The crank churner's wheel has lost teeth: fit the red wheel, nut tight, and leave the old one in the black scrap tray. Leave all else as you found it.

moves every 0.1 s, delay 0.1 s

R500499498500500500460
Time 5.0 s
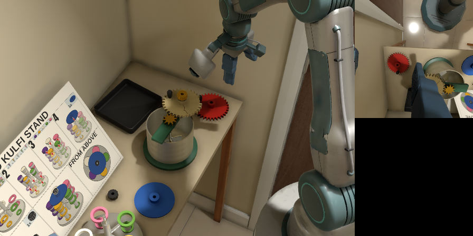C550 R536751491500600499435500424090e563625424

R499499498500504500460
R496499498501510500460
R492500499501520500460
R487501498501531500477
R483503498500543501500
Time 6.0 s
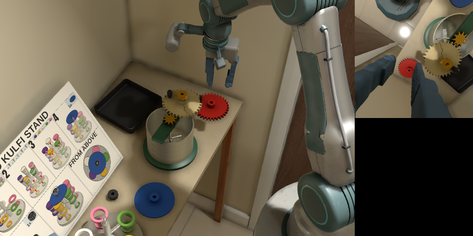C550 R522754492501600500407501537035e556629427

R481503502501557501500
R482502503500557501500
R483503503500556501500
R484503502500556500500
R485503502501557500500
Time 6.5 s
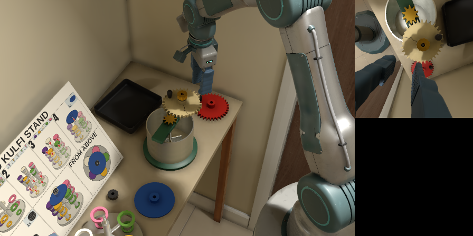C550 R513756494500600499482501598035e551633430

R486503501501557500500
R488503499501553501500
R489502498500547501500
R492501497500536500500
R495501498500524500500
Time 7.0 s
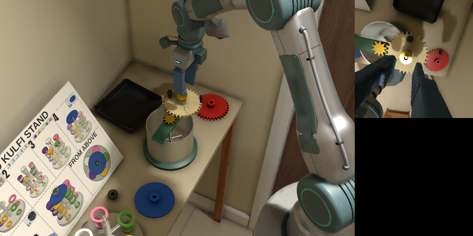C550 R507758494500600500564500577035e547635431

R498500498500513500500
hold
R500498498500501500500
hold
hold
R500501499
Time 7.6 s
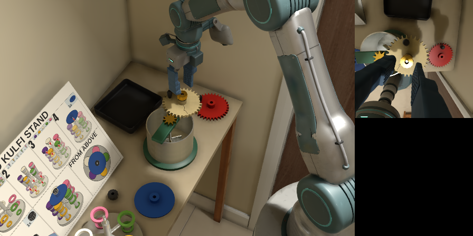C550 R506758494500600500573500569035e547635431

R500505499
R499512499
R499517498
R499518498
R499515498
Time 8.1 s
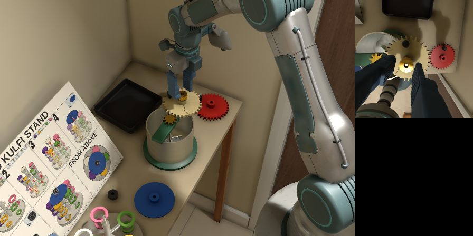C550 R506765494500600500572500569035e545638434

R500510498
R500507498
R500503498
hold
hold
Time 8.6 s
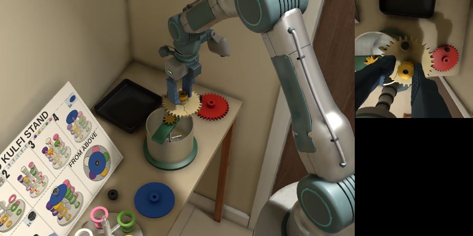C550 R505769494500600500572500569035e544640435

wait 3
R501498498
R501497497
hold
hold
R500499499500500500465
hold
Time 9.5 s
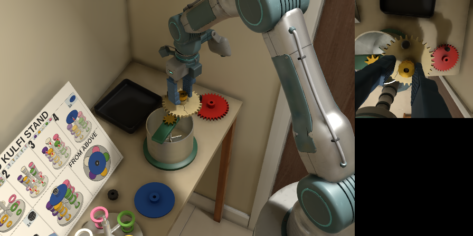C550 R506768494500600500572500569035e544639435

hold
hold
hold
R499499499500494501500
R498499499500485501500
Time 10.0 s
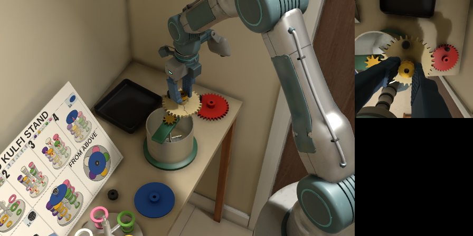C550 R505768494501600500572499569027e544639435

R496499500500469500500
R494499501500453500500
R492499500500443500500
R492499499500440500500
R492499498500440500500
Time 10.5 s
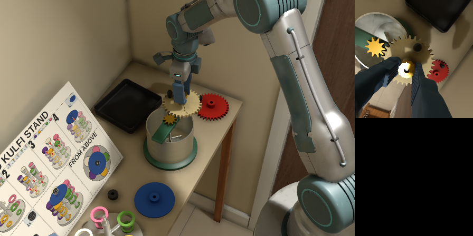C550 R503768495501600500509500600026e542640436

R492499496500440500500
R492499494500440501500
R493499493500441501500
R494499492500441500500
R495499491500440500500
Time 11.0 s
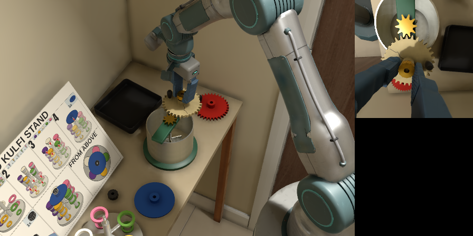C550 R500768493500600500418500557026e541640435

R497499490500440500500
R498499490500440500500
R500499490499441500500
R502499491499441499500
R503499491500440499500
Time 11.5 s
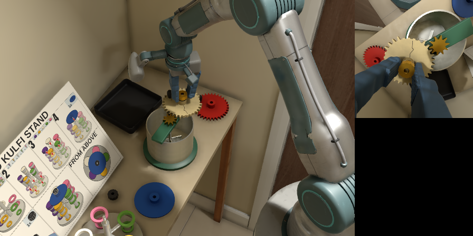C550 R500768490499600501410500456027e541639433

R504499492500440499500
R505499494500440499500
R506499495500440499500
R506499497501440499500
R506499498501440498500
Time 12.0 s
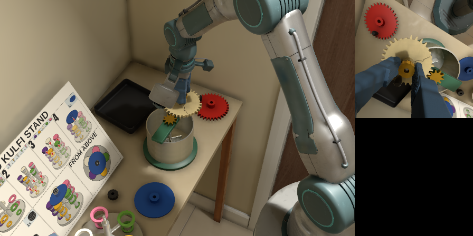C550 R503768488499600500495500400027e543637432

R506499500501440499500
R506499501501440499500
R505499503501440499500
R504499504502440499500
R502499504502440500500
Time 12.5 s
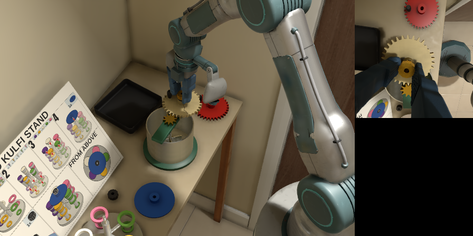C550 R506768489500600499585500447026e544638433

R501499505501440500500
R499499504501447500500
R499499503501459500500
R498499501501475500500
R499499500501489500500
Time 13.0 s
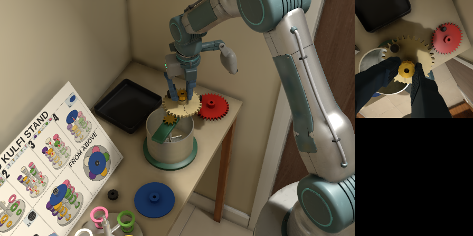C550 R506768492500600499595500533026e544639434

hold
hold
R499499498501500500510
R499499498501500500509
hold
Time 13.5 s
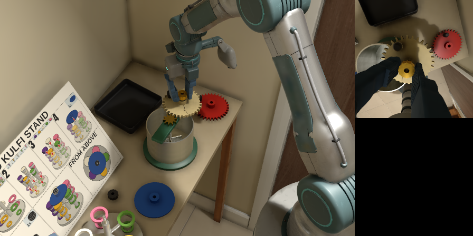C550 R506768492500600500593500537036e544638434

hold
R499499498500501501500
R500498498500507501500
R502497497500516500500
R502496494500533500500
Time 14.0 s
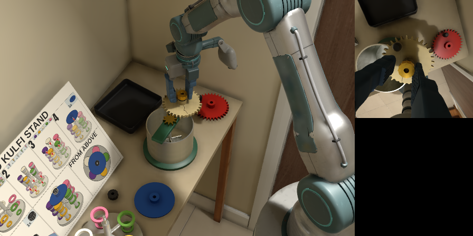C550 R506768492500600500595500532036e544638434

R502495491500549500500
R500496491500558501500
R498497491500560501500
R496499491499560500500
R494499492499560500500
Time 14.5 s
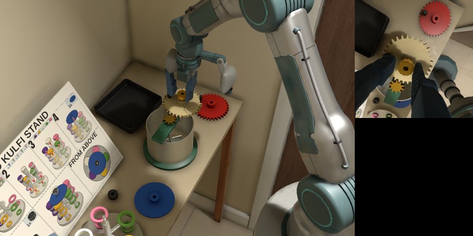C550 R506767489500600501583501445036e545636432

R493499494500560501500
R493499495500560501500
R492499497500561501500
R492499499499561501500
R492499501499560501500
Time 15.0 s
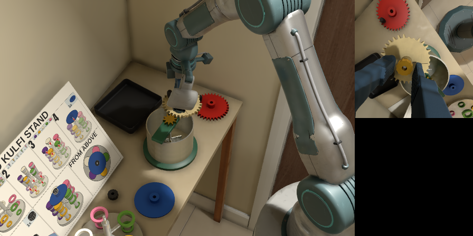C550 R502767487500600501491501400036e543637431

R493498503500560501500
R493498505500560500500
R495499505500561500500
R497499506500561501500
R499499507501560501500
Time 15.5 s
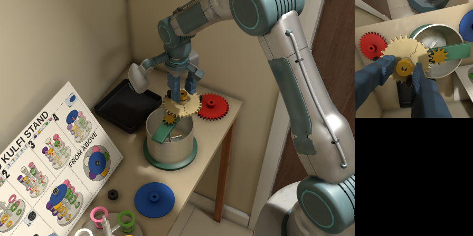C550 R499767489501600500408500461036e541639433

R500498508501560501500
R501498508500560501500
R504499507500560501500
R506499505500560500500
R507499504500560500500
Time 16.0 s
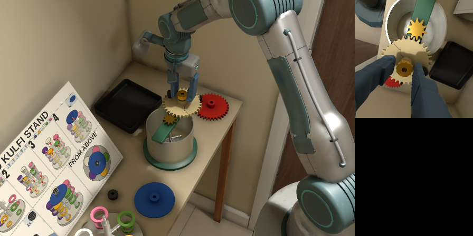C550 R500767494500600500422500562036e541640435

R507498503500560500500
R508499501500561500500
R509499500500561500500
R509500497500560500500
R508501496500557500500
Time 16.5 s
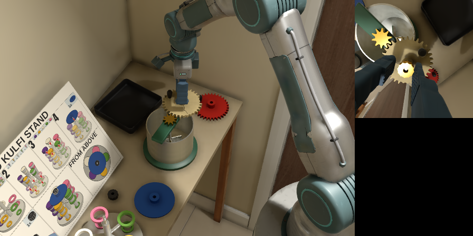C550 R503767495499600500519501598036e544640435

R505501495500547500500
R503501495500534499500
R502500496500518499500
hold
hold
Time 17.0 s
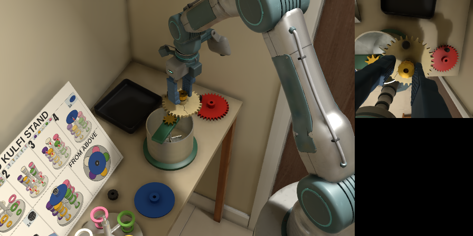C550 R506768494500600500573500568036e544639435

R500499498500499500465
hold
hold
hold
hold
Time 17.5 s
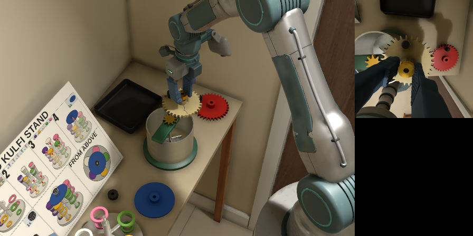C550 R506768494500600500572500569027e544639435

R499499499500494500500
R498499499500484500500
R496499500500469500500
R494499500500454500500
R493499500500444500500
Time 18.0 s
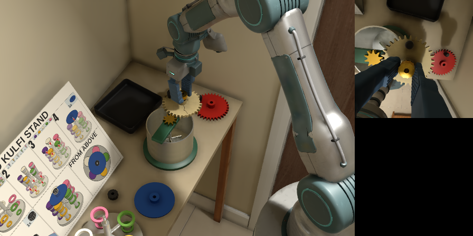C550 R505768494501600500548500588027e543640435

R492499499500441500500
R492499497500440501500
R492499496500440501500
R493499494500440500500
R493499493500440500500
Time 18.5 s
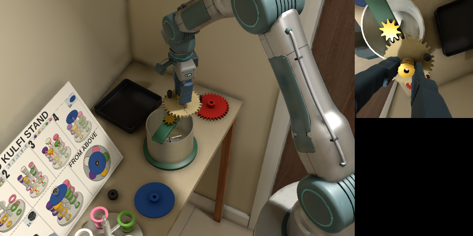C550 R501768494500600500448500585027e541640435

R494499492500440500500
R496499491499440500500
R497499491499440500500
R499499491499441500500
R500499491500441500500
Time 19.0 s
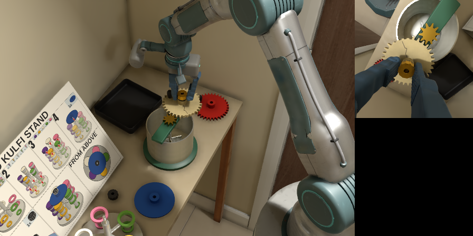C550 R500768491500600501400500496027e541639433

R501499491500440500500
R503499492500440499500
R504499493500440499500
R505499494500440499500
R505499495500440499500
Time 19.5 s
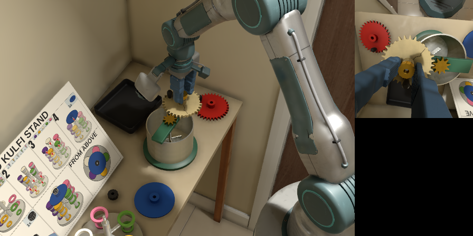C550 R502768488499600500454500411027e542638432

R506499497500440498500
R506499498501440498500
R505499500501439499500
R505499501501439499500
R504499502501440499500
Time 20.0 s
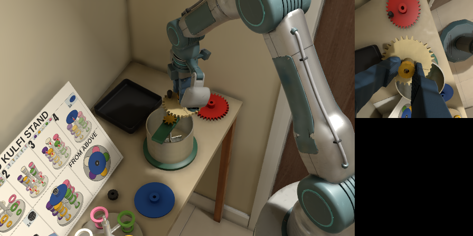C550 R505768488500600499556500417027e544637432

R503499503501440500500
R502499504501440500500
R500499504501440500500
R499499504501447500500
R499499502501458500500
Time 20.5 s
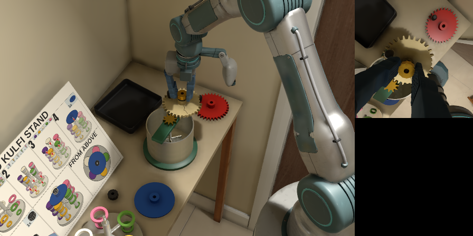C550 R506768492500600499600500507027e544638434

R499499501501474500500
R499499499501488500500
hold
hold
R499499497500500500510
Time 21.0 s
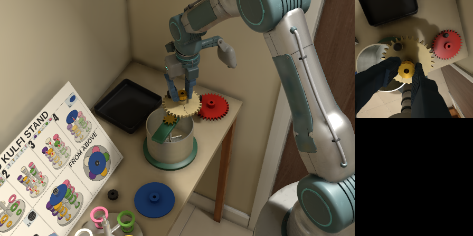C550 R506768493500600500593500538026e544638434

R499499497500500500509
hold
R499499498
R499499498501502501500
R501499497500507501500
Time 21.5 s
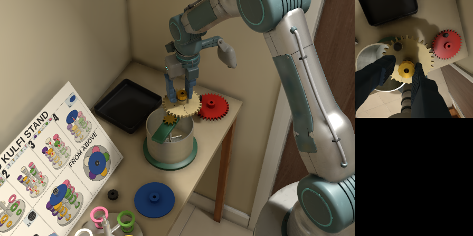C550 R506768492500600500593500537036e544638434

R502498496500516500500
R502496495500533500500
R501495493500548500500
R500495491500557501500
R498497491500560501500
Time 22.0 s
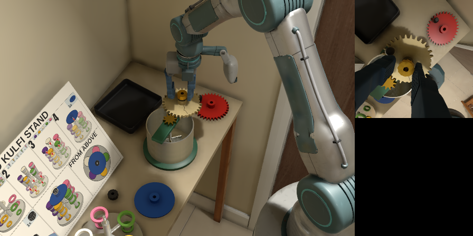C550 R507767490500600500597500475036e545637432

R496498491500561500500
R495499492499561500500
R493499494499560501500
R493499495500560501500
R492499497500560501500
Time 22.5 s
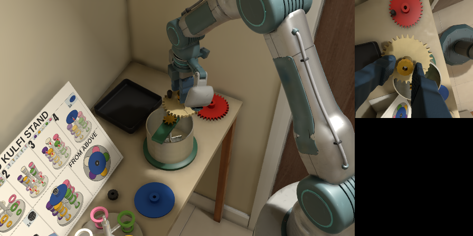C550 R504767487500600500523500403036e544636431

R492499499500561501500
R492499501499561501500
R493499502499560501500
R493498505500560501500
R495498506500560500500
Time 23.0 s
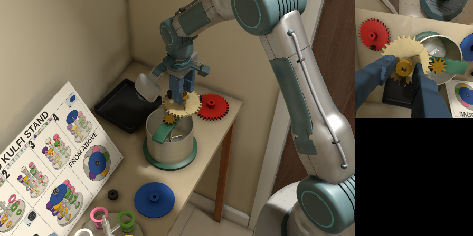C550 R500767488500600500425500434036e541638432

R496499506500560500500
R498499507500560501500
R500499507501561501500
R502498508501561501500
R504499507500560500500
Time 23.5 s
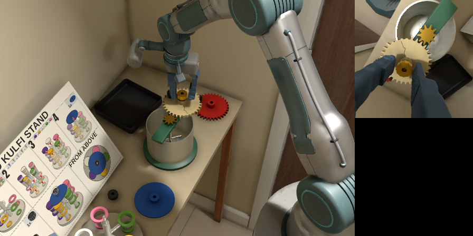C550 R499767492500600500406500535036e541640434

R506499506500560500500
R507499504500560500500
R508498503501560500500
R508498501501560500500
R509499499500561500500
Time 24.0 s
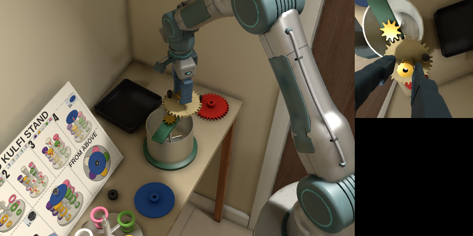C550 R502767495500600500486500599036e543640435

R508500497500561501500
R508501496500558500500
R505501495500547500500
R503501495500533500500
R502501496500517500500
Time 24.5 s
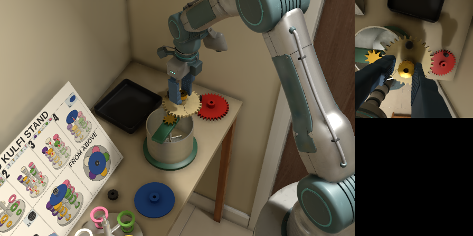C550 R505768494499600500569500573036e544639435

R501500497
hold
hold
R500499499500500500464
hold
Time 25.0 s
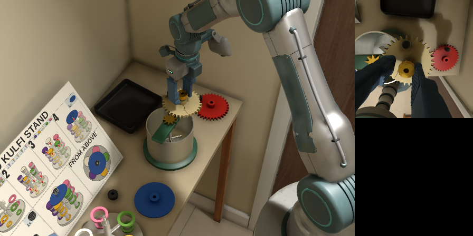C550 R506768494500600500572500569036e544639435

hold
hold
hold
hold
R500499499500498500500
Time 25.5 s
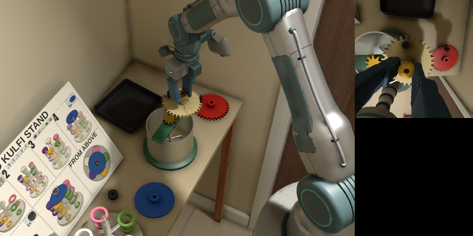C550 R505768494500600500573500569027e544639435

R499499499500489500500
R497499500500478500500
R495499500500461500500
R494499500500448500500
R492499500500442500500
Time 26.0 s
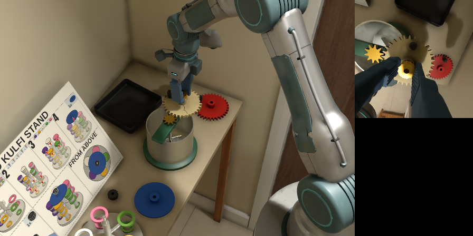C550 R504768494500600500529500596027e543640435

R492499498500441500500
R492499497500440500500
R492499495500440500500
R493499494500441501500
R494499493500441501500
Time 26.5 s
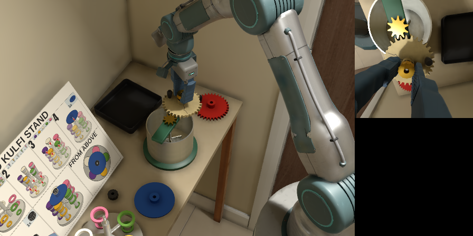C550 R501768494501600500431500573027e541640435

R495499492500440500500
R496499491500440500500
R498499491500440500500
R499499491499441500500
R501499491499441500500
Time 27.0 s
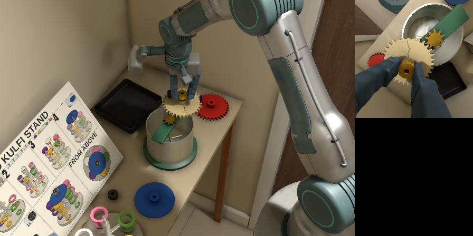C550 R500768490500600501403500475027e541639433

R502499491500440499500
R504499492500440499500
R505499493500440499500
R505499495500440499500
R506499496500440499500
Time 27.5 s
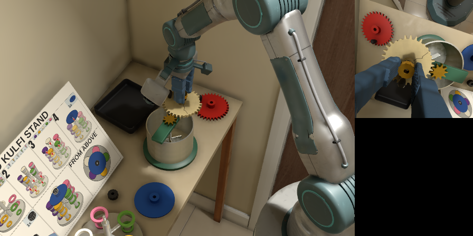C550 R502768488499600500475500403027e543637432

R506498498500440499500
R506498499501440498500
R505498501501440499500
R505498502501440499500
R504498503501440499500
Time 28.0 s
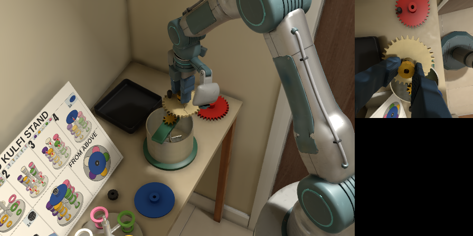C550 R505768489499600499572500431027e544637433

R503498504501440499500
R501498504501440500500
R500498505501443500500
R499498503502453500500
R498499502502466500500
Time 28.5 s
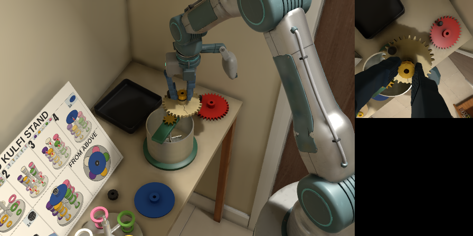C550 R506768492500600499597500522027e544638434

R499499500501482500500
hold
hold
R499499498500500500510
R499499498500500500509
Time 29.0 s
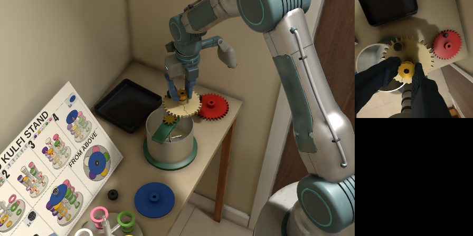C550 R506768492500600500593500538026e544638434

hold
hold
hold
R500498498500503500500
R501498497500509500500
R502497496500522501500
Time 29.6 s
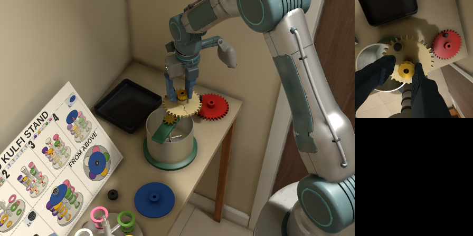C550 R506768492500600500593500535036e544638434

R502495494501537501500
R501495492500548500500
R499496491500552500500
R498498492500553500500
R497499492500554501500
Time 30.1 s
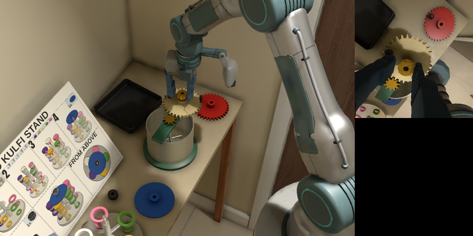C550 R506766490500600500593500464036e545636432

R496499492500554501500
R495499494499554501500
R493499496499554500500
R492501497499554500500
R493502498500547500500
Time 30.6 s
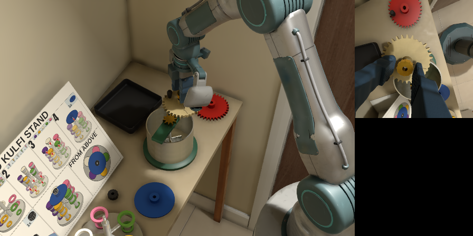C550 R504767487500600500523500403036e543637431

R496502500500537501500
R498500500500523501500
R499499500500510501500
hold
hold
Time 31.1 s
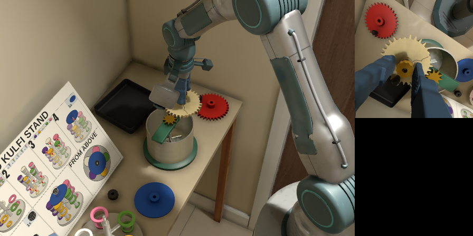C550 R502768487500600500477500403036e542637432

R501499499501500500464
hold
hold
hold
R500498496
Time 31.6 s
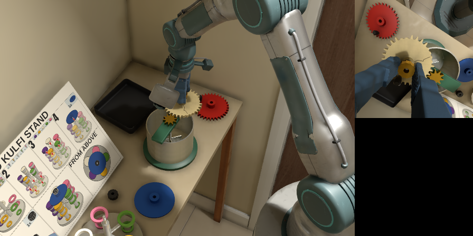C550 R502768488500600500477500403027e542637432

R501498496500494499500
R503498497500486499500
R504498498500473499500
R506498498500460500500
R507498499500451499500
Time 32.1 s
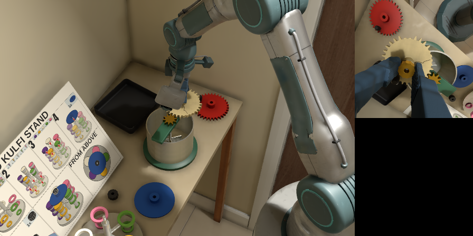C550 R503768488500600500503500400027e543637432

R507498500501448499500
R506497502501447499500
R506497503501447499500
R505497504501447499500
R504497504501448499500
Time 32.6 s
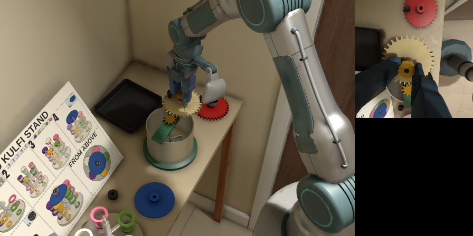C550 R506768489500600499582500443027e544637433

R502497505501448499500
R501496505501449500500
R500496504501456500500
R500497503501466500500
R499497501501479500500
